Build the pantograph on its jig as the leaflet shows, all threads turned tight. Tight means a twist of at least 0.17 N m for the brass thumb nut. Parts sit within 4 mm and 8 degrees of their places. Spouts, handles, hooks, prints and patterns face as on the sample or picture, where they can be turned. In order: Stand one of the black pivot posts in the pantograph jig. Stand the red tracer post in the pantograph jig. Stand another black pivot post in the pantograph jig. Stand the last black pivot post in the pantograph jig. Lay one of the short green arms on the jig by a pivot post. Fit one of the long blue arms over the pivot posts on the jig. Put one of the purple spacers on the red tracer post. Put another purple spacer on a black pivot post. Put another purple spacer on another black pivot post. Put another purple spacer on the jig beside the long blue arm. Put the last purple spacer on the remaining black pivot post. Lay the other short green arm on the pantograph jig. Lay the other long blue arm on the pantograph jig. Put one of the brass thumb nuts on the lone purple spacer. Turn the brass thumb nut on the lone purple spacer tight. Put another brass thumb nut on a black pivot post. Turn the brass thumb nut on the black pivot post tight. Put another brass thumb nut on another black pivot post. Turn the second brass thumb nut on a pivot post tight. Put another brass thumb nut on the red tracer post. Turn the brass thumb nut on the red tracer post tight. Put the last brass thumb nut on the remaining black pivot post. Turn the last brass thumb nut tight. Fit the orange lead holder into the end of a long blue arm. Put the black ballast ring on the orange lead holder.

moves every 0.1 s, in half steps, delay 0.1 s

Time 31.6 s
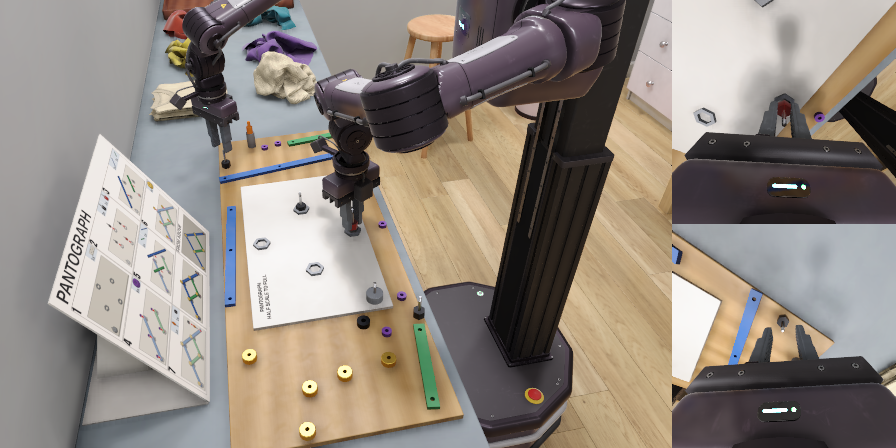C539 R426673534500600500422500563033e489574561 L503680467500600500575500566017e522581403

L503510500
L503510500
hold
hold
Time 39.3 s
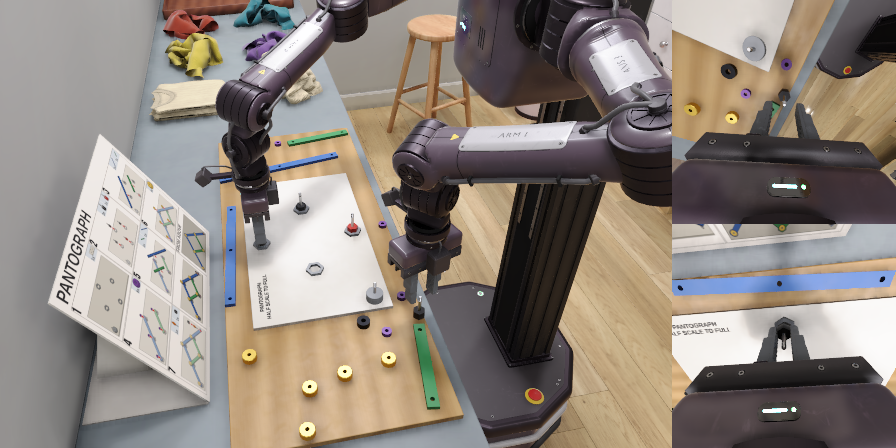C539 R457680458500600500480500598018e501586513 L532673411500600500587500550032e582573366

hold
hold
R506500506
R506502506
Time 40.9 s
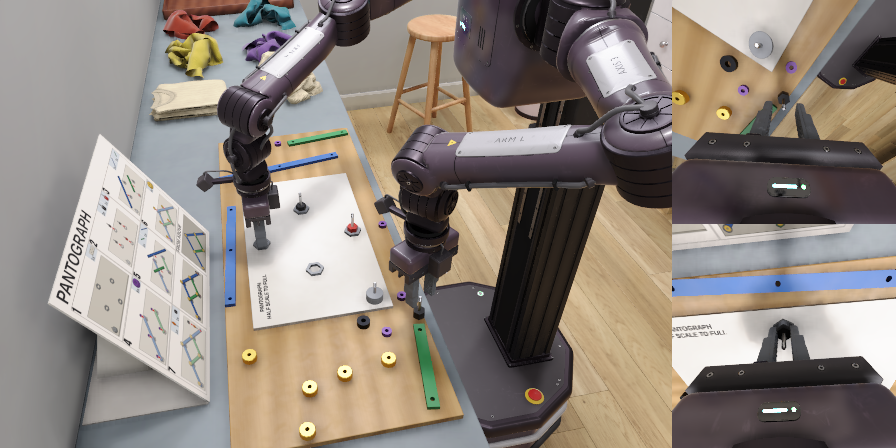C539 R457682458500600500480500598018e502588512 L532675411500600500575500566032e580574366

L501512504500468500500e487498498
L501520504500472500500
L500526503500480500500
L503528500500490500500
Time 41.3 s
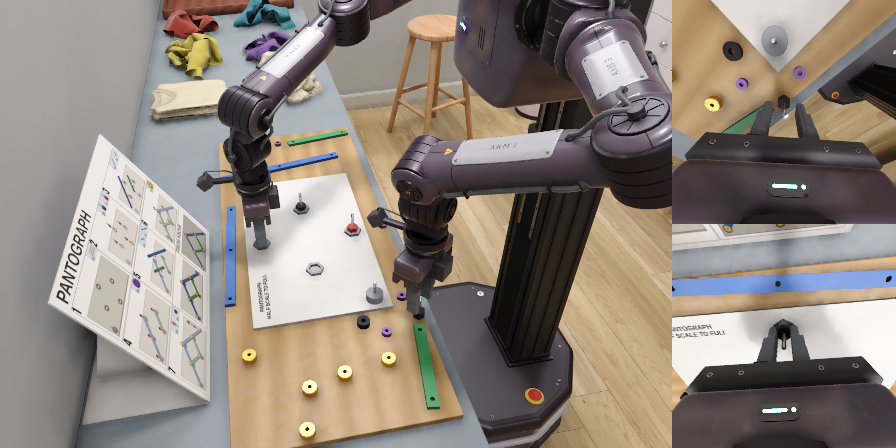C539 R457682458500600500480500598018e502588512 L532681411500600500557500582032e578574366

L501524501
L503514503
L503502503500500500500
hold
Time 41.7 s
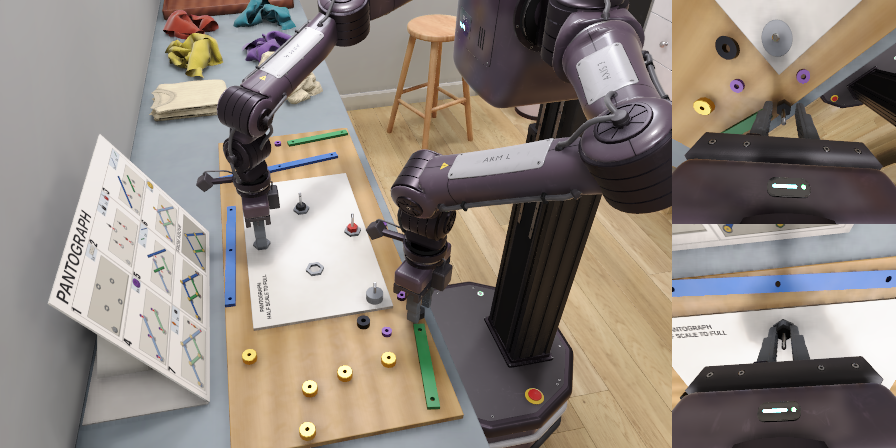C539 R457682458500600500480500598018e502588512 L532684411500600500556500583032e576575367

R506498506500500500515 L501498501500500500467
hold
hold
hold
hold
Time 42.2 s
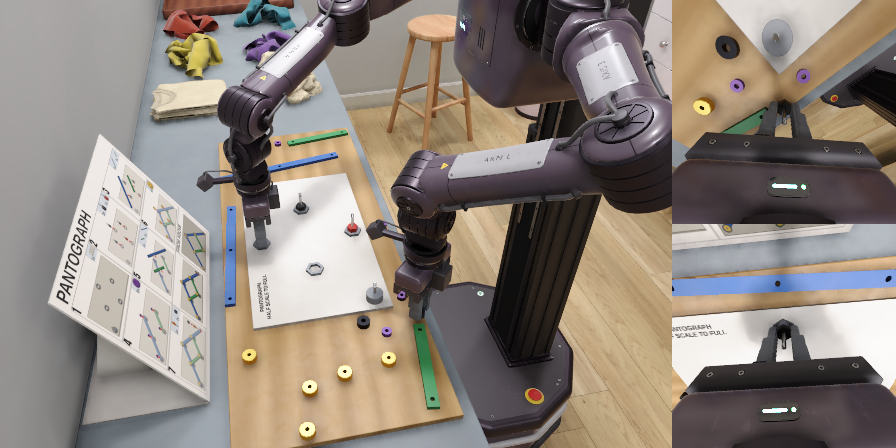C539 R457682458500600500480500598026e502588512 L532684411500600500556500583018e576575367

hold
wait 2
R504478504 L500480503
R504456507 L499460504
R507432518 L486442511
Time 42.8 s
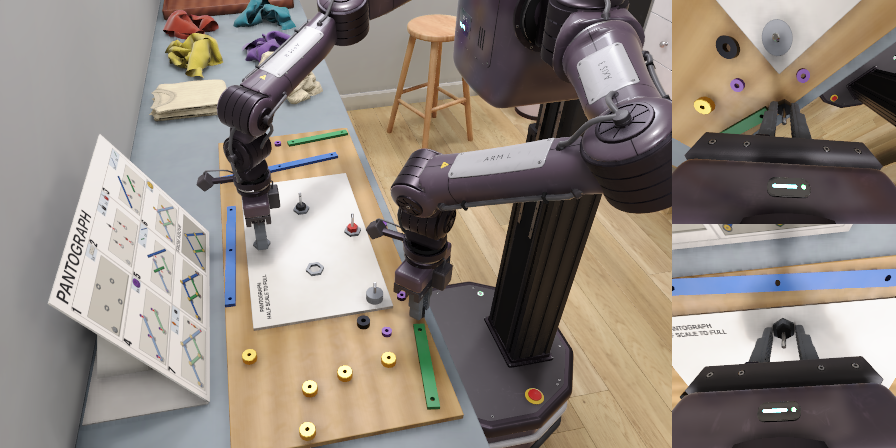C539 R457681458500600500480500598033e501587513 L532683411500600500556500583017e577575367

R511418531e461444555 L469434522499504501500
R512422552e461430572 L447446535499508499500
R519442574500498500500e465432587 L432466544499512499500
R524468591501496499500e475448594 L422482549500512500500
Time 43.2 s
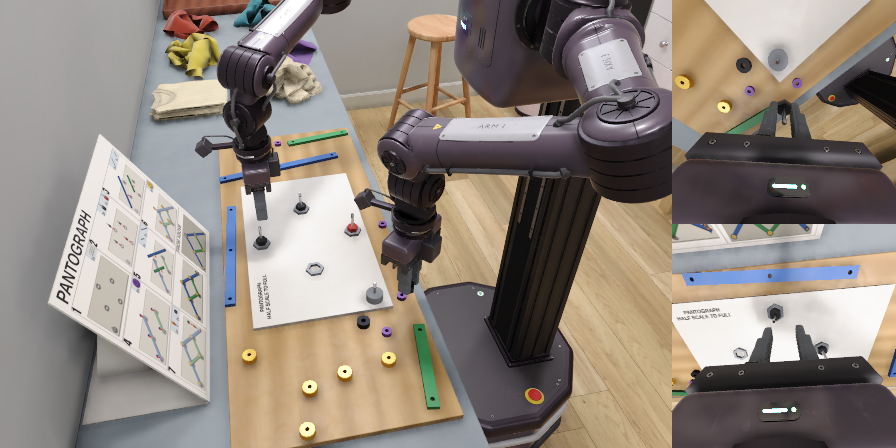C539 R459665464499600500480500598033e493575527 L525670415500600500559500581017e571572367

R529488601501496499500e483472600 L419492551500514500500
R530496602500496497500e492488600 L419498551500514500500
R530498602499496499500e500494598 L419500551500512503500e413496549
R530500602500496500500e507494596 L420504550500512503500
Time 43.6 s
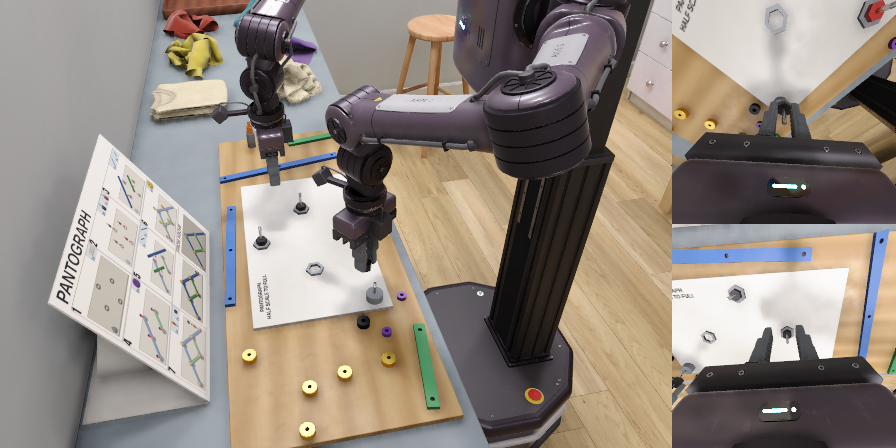C539 R464661485500600500478500597033e489567551 L506668426501600500567500574017e550570375

R529498601500496500500 L422508549501514501500
R529500601501496499500 L433526543500512500500
R527500602501496499500 L444542535500508500500
R527498602500496500500 L470546521
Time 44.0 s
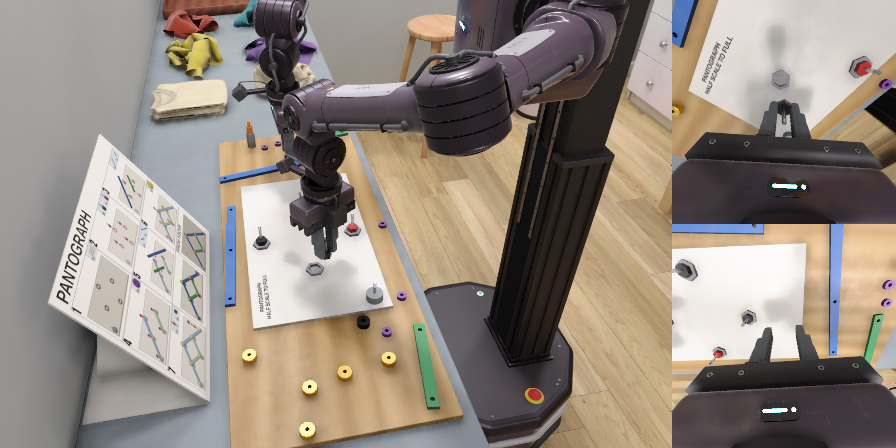C539 R470661508500600500475500597033e492566573 L489671437500600500574500568017e534571387

R529498601500496500500e541494583 L490536507500502503500
R527498599501496499500 L501518499
R529498598501496499500 L504504499
R529500601500496500500
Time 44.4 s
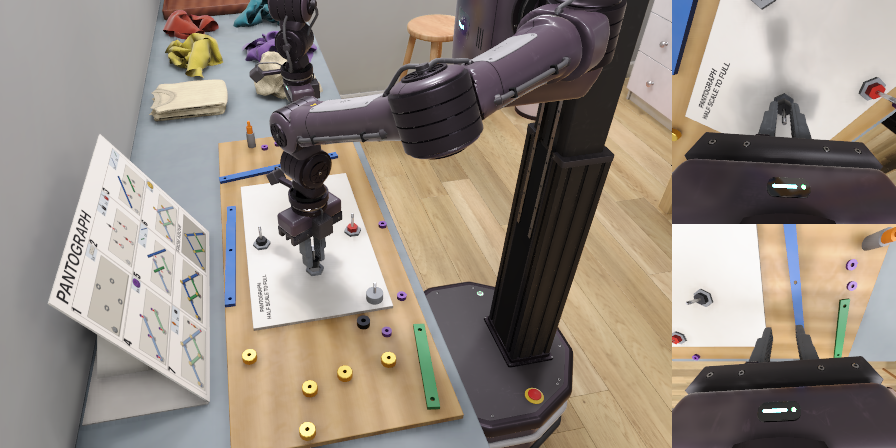C539 R475661530500600500472500596033e502565594 L485679440500600500575500566017e529576391

R526500601500496500500
R524508599
R526520595501496499500
R523542578
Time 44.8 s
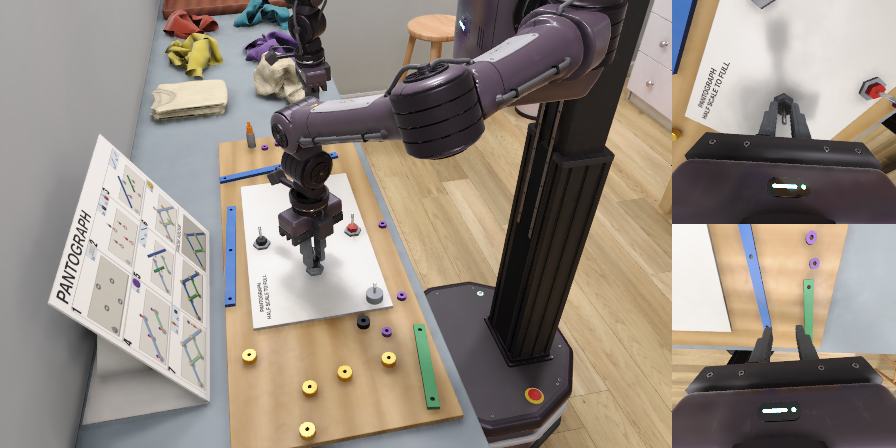C539 R481662553500600499469500595033e518567611 L485679440500600500575500566017e530576391

R515560555501498501500
R510556530
R504540510
R503522500
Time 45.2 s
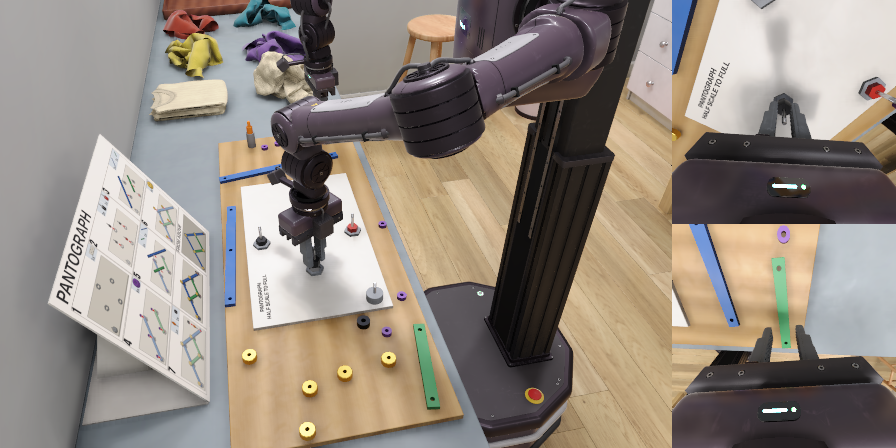C539 R484673566500600500467500594033e527572617 L485679440500600500575500566017e529576391

R501506499
hold
hold
hold
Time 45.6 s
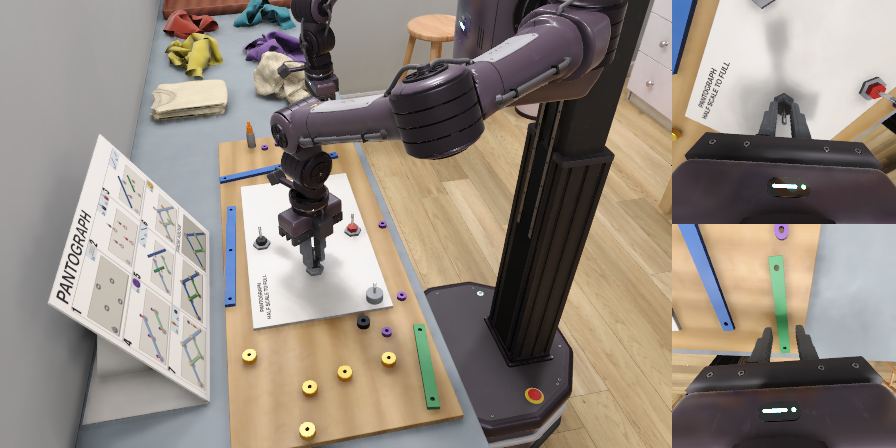C539 R484676566500600500467500594033e526572617 L485679440500600500575500566017e529576391

hold
R503498497
R501498493 L503500497
hold
R500498497 L503500497
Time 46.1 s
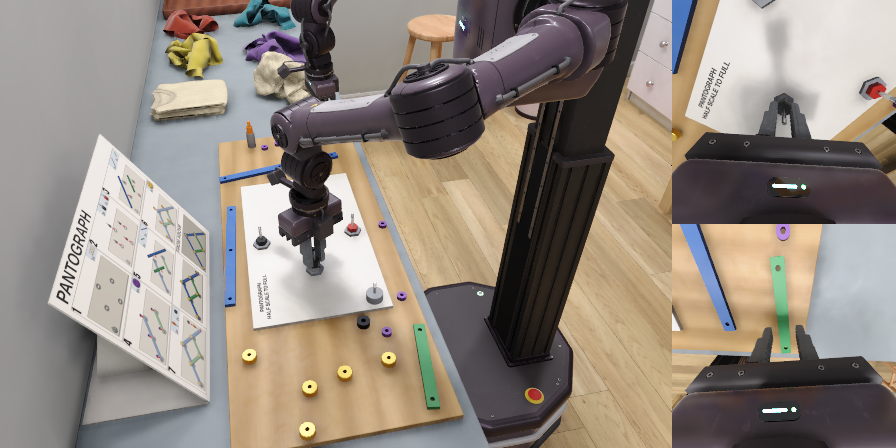C539 R484676565500600500467500594033e526572616 L485679439500600500575500566017e530576391

hold
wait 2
L503500497
L503504497
L501506499
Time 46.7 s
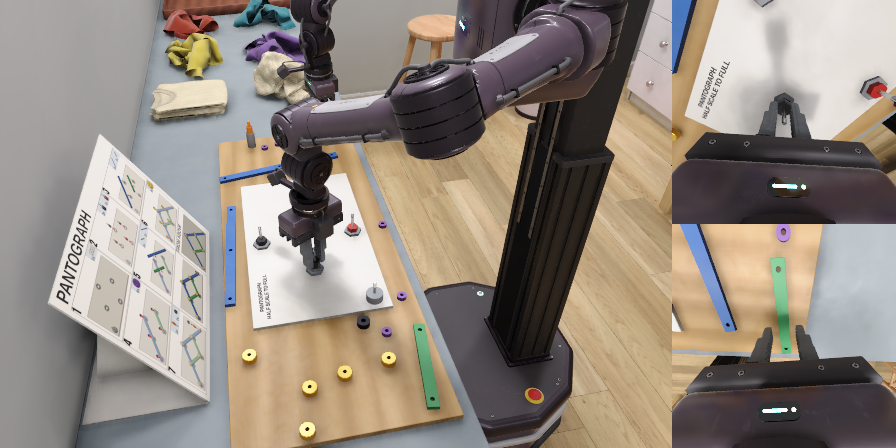C539 R484676565500600500467500594033e526572616 L485680439500600500575500566017e530576391

L501508499
L501510499
L503510500
hold
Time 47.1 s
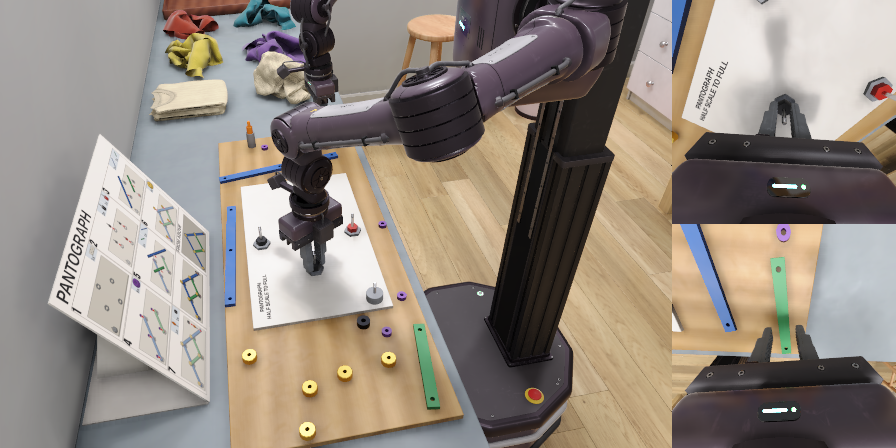C539 R484676565500600500467500594033e526572616 L485682439500600500575500566017e529577391

hold
hold
R501500499
R501510499
R503520497
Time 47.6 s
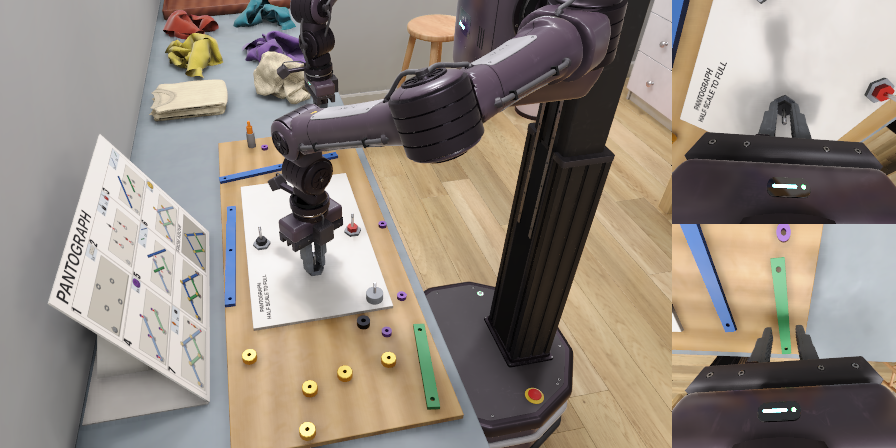C539 R484677565500600500467500594033e525573616 L485682439500600500575500566017e529577392

R503532497
R501538499e479504487
R500532500
R501520499
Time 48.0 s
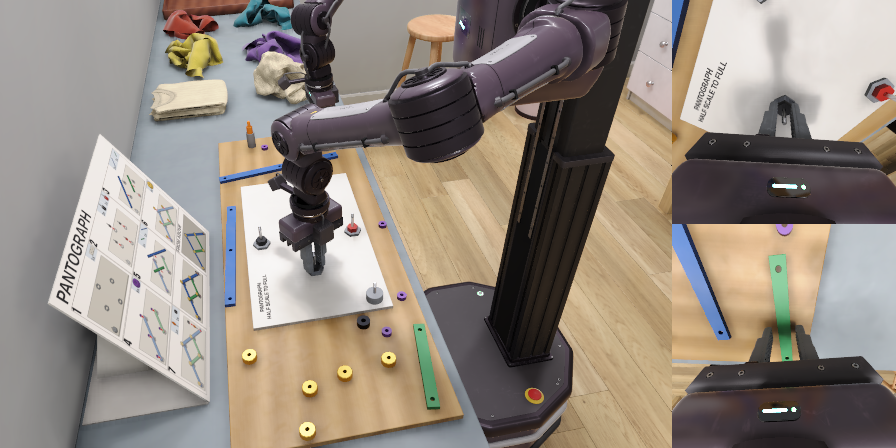C539 R484684565500600500467500594033e523574614 L485682439500600500575500566017e529577392

R504510499
hold
hold
R501498499500500500467 L501502499500500500515
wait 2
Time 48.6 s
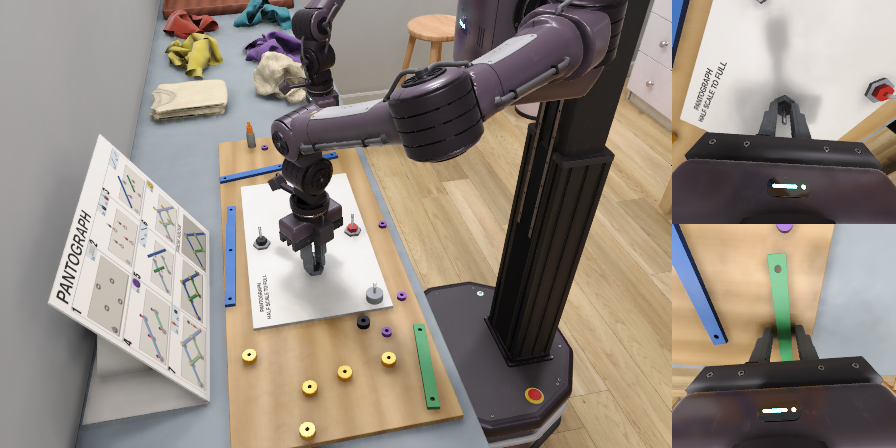C539 R484686565500600500467500594033e521574614 L485682439500600500575500566017e529577392

hold
hold
R503498500
hold
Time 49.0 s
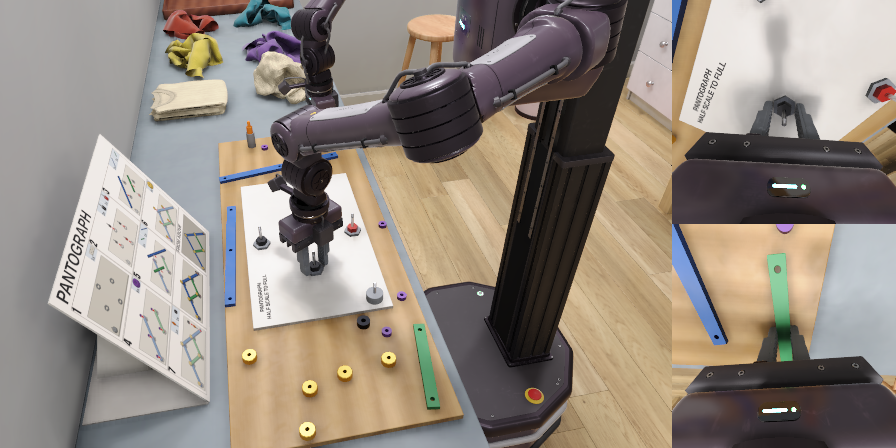C539 R484686565500600500467500594018e522574614 L485683439500600500575500566032e529577392

hold
hold
R501478499 L503478497
R501456496 L503456497
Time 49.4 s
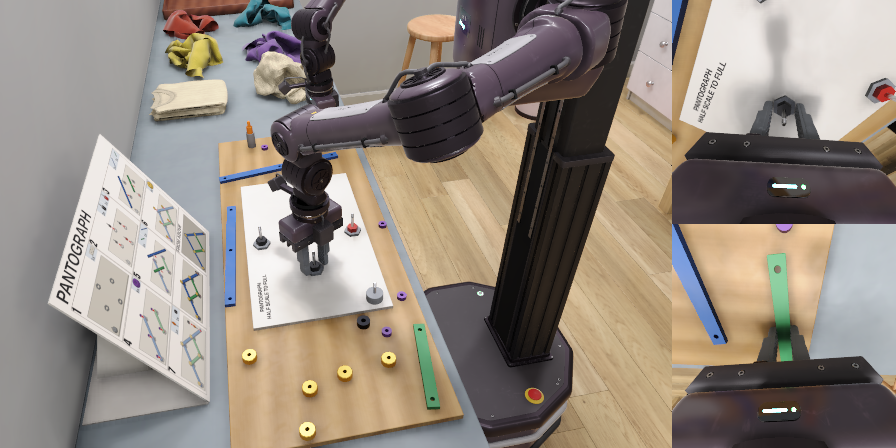C539 R484686565500600500467500594018e522574614 L485682439500600500575500566032e529577392

R503434486500498500500 L506430492e509462486
R503424475500494500500 L509416477e520452478
R503436469500482500500 L516422451
R503458463500470500500 L522440428
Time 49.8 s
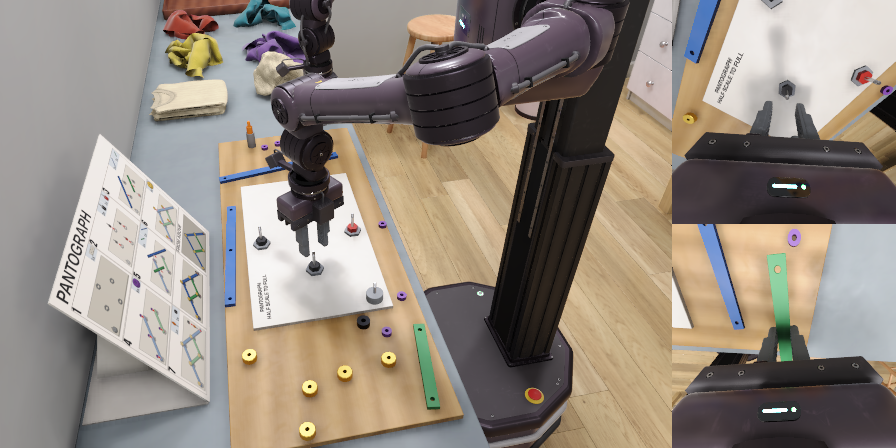C539 R484671562499600500463500593018e524571615 L486666436499600500575501566032e533570388

R505474459501466499500 L526468415
R502480456500464500500 L525490414
R503488455500464500500 L522502431
R505492453500466500500 L515502455
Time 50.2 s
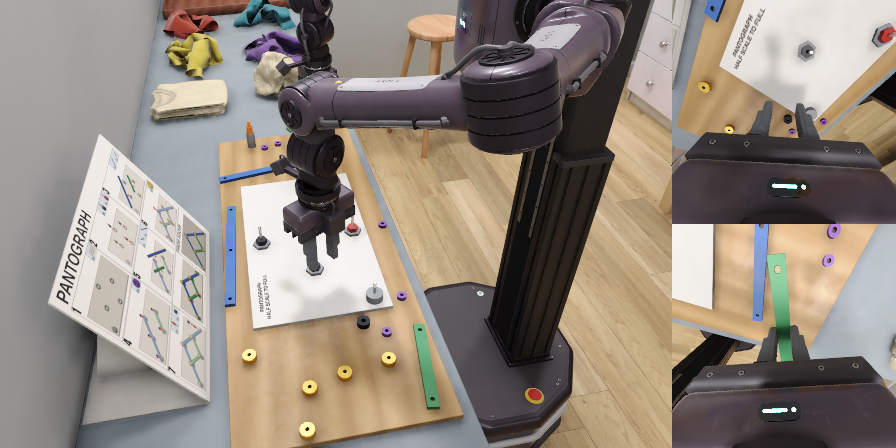C539 R484666553500600500440500580018e519569612 L491661417500600500575500566032e546566378

R503496455500466500500 L507500479
R503500455500466500500
R502500453500466500500e461494460
R502498453499466501500e466490463 Le491496506
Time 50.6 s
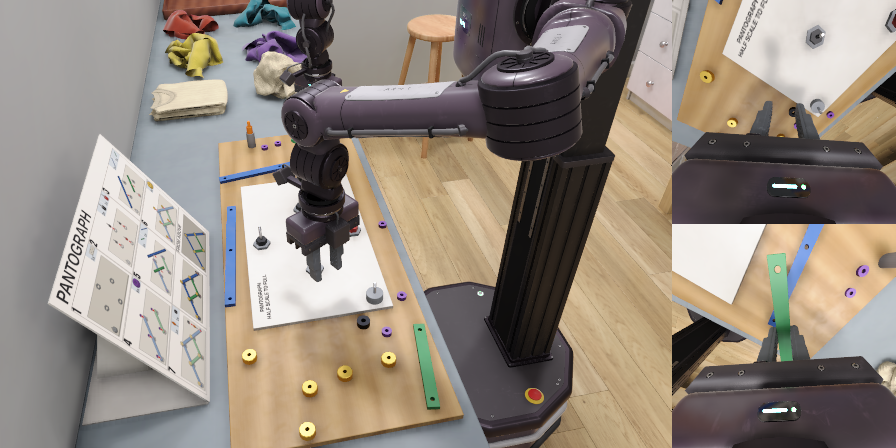C539 R485666542500600500421500562018e512568606 L492661413500600500575500566032e550566375

R503498455499464501500 L503498500
R505498453500464500500
R505498453500466500500
R502498453500466500500
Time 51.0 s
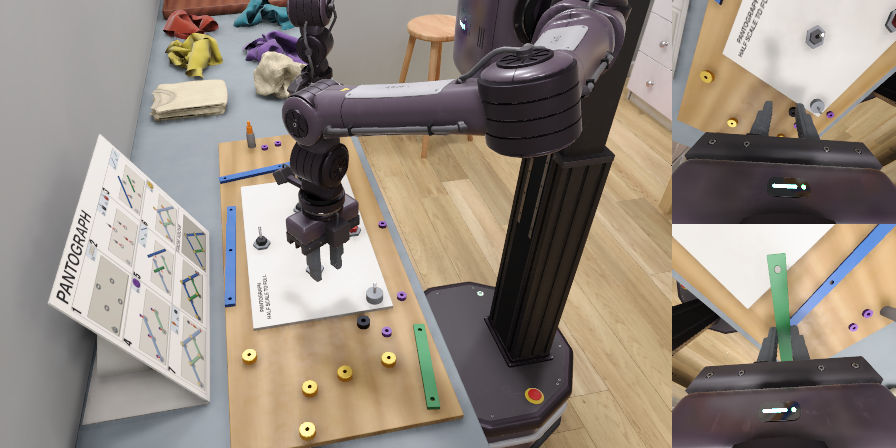C539 R485665531500600500407500538018e504566597 L492661413500600500575500566032e550565375

R502500453500466500500
R503500455499466501500
R505498456499466501500
R503498455500466500500e476492453
